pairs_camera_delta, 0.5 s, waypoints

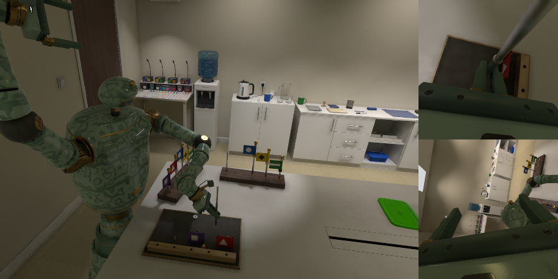R -391 -324 724, 62 -9 78, 25 96 -9, 110. L 35 340 1147, 68 71 20, -13 39 -91, 9. Base. Camera 901, 3 -92 -40

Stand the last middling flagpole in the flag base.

R: position x=+0 y=+0 z=+0 | L: position x=+77 y=-76 z=+179 rotation rx=+1.2 ry=-30.8 rz=-13.1 grip=-9 | base forward=+0 left=+0 turn_left=+0.0
